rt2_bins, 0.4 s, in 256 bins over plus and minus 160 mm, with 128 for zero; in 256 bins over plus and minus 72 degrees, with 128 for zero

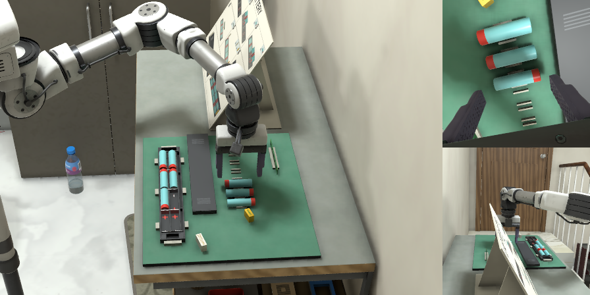R 657 -333 55, 0 0 -100, -93 38 0, 82. Camera 55 -1405 1115, 36 69 -63, 90 -44 2

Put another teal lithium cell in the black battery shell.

0 126 127 114 128 128 130 65
